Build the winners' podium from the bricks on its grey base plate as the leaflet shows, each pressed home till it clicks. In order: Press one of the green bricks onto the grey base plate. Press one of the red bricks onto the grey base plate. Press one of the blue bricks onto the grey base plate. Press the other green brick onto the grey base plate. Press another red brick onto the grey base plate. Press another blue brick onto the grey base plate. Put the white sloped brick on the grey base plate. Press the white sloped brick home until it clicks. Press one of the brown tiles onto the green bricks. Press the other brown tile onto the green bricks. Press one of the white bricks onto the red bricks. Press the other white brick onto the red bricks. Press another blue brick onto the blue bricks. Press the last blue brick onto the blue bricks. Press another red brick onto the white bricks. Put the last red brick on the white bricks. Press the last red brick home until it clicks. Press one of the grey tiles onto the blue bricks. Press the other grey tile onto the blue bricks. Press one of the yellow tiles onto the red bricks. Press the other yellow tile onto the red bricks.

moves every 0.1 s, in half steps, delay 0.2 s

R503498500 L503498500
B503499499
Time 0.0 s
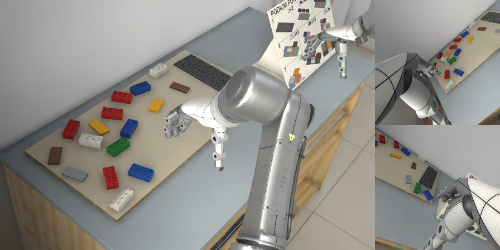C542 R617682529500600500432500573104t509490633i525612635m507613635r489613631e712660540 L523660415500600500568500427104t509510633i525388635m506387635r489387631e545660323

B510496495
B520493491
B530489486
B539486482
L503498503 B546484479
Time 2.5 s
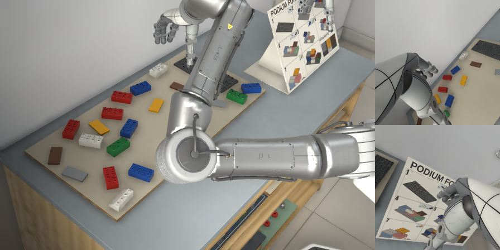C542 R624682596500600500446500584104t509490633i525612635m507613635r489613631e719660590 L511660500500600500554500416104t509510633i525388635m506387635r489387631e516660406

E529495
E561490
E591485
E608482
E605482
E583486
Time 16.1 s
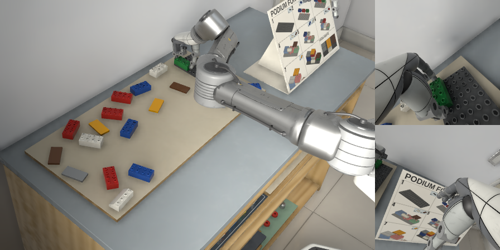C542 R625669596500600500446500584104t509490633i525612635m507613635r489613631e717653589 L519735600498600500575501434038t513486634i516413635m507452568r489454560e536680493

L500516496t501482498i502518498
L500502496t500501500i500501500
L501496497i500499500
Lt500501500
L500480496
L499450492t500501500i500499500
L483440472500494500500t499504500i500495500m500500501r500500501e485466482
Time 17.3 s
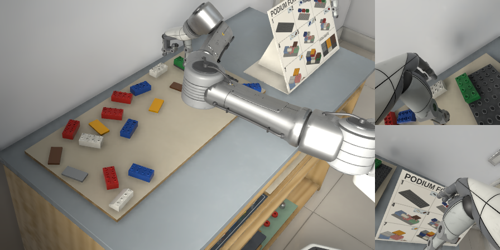C542 R625669596500600500446500584104t509490633i525612635m507613635r489613631e717653589 L507724583499600499584501446051t511495634i516403635m507453574r489457567e525673478

L426500395499474498500e468492422
L426500395500474500500m500500502r500500501e472494427
L427500397500474500500r500500501e476494432
L425498398499474498500
L428500399497476499500
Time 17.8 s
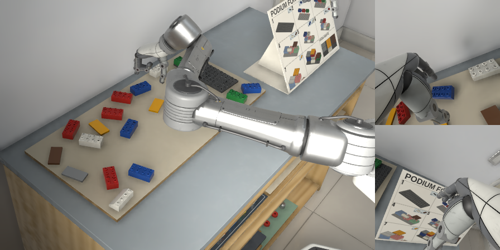C542 R624669596500600500446500584104t509490633i525612635m507613635r489613631e717653589 L485724553499600500595501470051t511495634i516404635m507453580r489457571e516671456

L431500402498476501500
L440502414500478500500
L450508429500482500500e497492463
L462514446498486501500e498496477
L475518462500488500500
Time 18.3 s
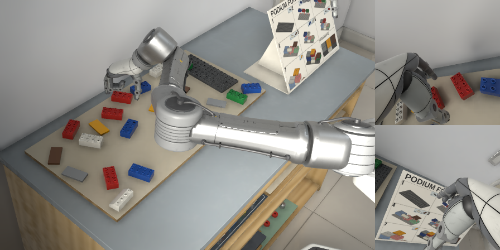C542 R624669596500600500446500584104t509490633i525612635m507613635r489613631e717653589 L467726530500600500599500489051t511495634i516404635m507453580r489457571e513669439

L487518477500492500500
L496506491
L500500496
hold
hold
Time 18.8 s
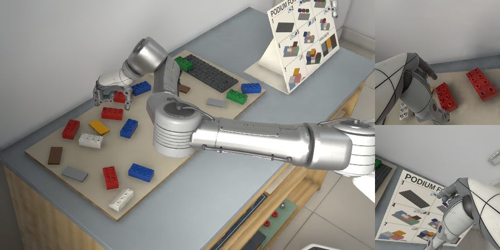C542 R624669596500600500446500584104t509490633i525612635m507613635r489613631e717653589 L464729526500600500600500494051t511495634i516404635m507453580r489457571e513670436

L503514501
L504530499
L504528499
L502516499
hold
hold
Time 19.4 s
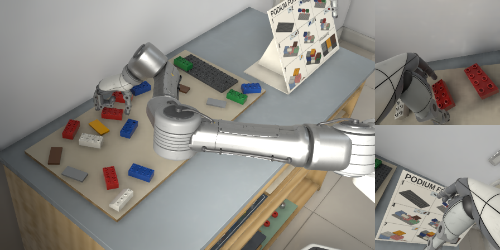C542 R624669596500600500446500584104t509490633i525612635m507613635r489613631e717653589 L465735526500600500600500494051t511495634i516404635m507453580r489457571e513673437

hold
Lt500496500i500505500
Lt501495500i500506500
Lt501495500i500506500
Lt501495500i501506500
Lt501495500i501506500
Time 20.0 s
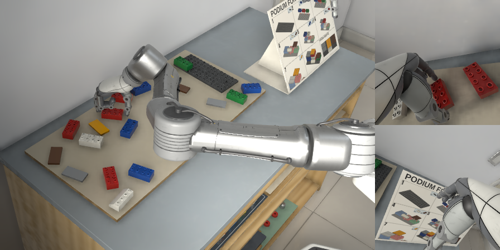C542 R624669596500600500446500584104t509490633i525612635m507613635r489613631e717653589 L465735526500600500600500494043t512491634i516410635m507453580r489457571e513673437

Li500505500
Lt500495500i500505500m500500499r500500499
Lt500489500i500511500m500500496r500500497
Lt501484499i502516499
Lt501484499m500500497r500500497
L504484500500502500500t501483499i502516498m500500497r500500497
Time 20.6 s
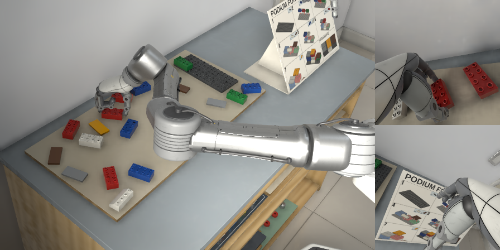C542 R624669596500600500446500584104t509490633i525612635m507613635r489613631e717653589 L465735526500600500600500494039t512488634i516413635m507453578r489457569e513673437

L508462503500504500500t501483499i501516498m500500497r500500497
L523446517500508500500t501483499m500500497r500500497
L550446541500516500500t501484498m500500497r500499497
L573458562500520500500t501484498m500500497r500499497e503486537
L586478574500522500500t501484498m500500497r500499497
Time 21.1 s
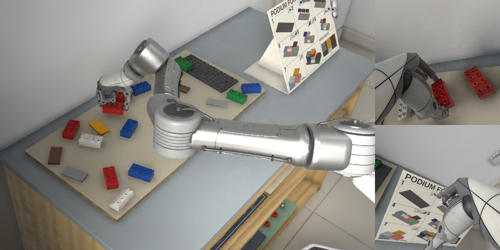C542 R624669596500600500446500584104t509490633i525612635m507613635r489613631e717653589 L470726530500600500599500487039t512488634i517414636m507453573r489456564e513669438

L593488580500524500500t501484498m500500497
L594494580500524500500t501484499m500499497r500499498
L594498580500524500500t501484499e510506567
L594498580499524498500t501484499r500498499
L594498578499524498500t501483498
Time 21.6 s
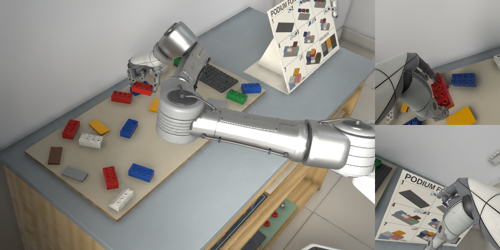C542 R624669596500600500446500584104t509490633i525612635m507613635r489613631e717653589 L491723549500600500595500468039t512488634i517414636m507452568r489455561e515670452

L594498578500524500500t501483498
L592498579502524499500t502484498
L592498579502524499500t501484499e530508574
L585500572502522499500t502484499e532504573
L578502565502520499500t502484499e532506567
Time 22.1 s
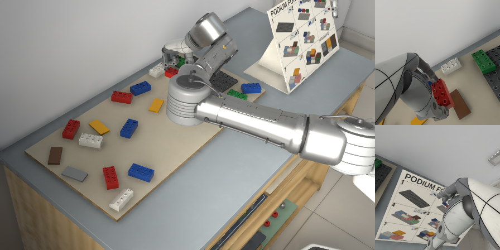C542 R624669596500600500446500584104t509490633i525612635m507613635r489613631e717653589 L517723571500600499585499448039t512488634i517414636m507452568r489453560e521672471

L562508551502516499500t502483498
L546516536500512500500t502484498
L530514523502508499500t502484498
Lt502484499
L502500499t502484499
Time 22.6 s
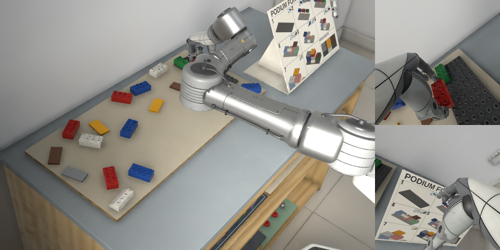C542 R625669596500600500446500584104t509490633i525612635m507613635r489613631e717653589 L534726586500600499576499435039t512488634i517414636m507452568r489453560e528674483

hold
hold
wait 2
L499498496
hold
L499498496
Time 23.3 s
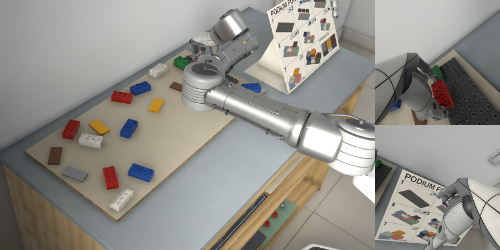C542 R625669596500600500446500584104t509490633i525612635m507613635r489613631e717653589 L535726587501600500576500435039t512488634i517414636m507452568r489453560e528675483

hold
hold
L499516498499498503500
L499532496499496503500
L497530497
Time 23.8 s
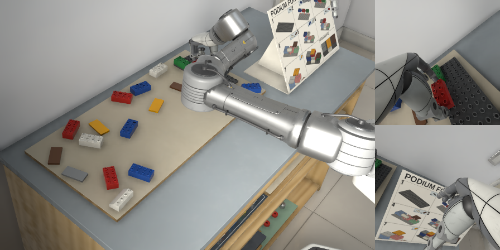C542 R625669596500600500446500584104t509490633i525612635m507613635r489613631e717653589 L534728586500600500576500435039t512488634i517414636m507452568r489453560e528675483

L497518499
L501506497
L504500494
L505500496
L504500500
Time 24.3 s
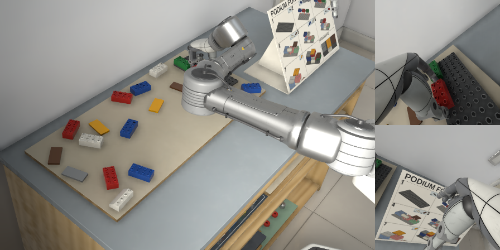C542 R625669596500600500446500584104t509490633i525612635m507613635r489613631e717653589 L534732586499600499577500436039t512488634i517413636m507452568r489453560e528678483

L503500503
L501500502
L497500499
L495500498
L497500497
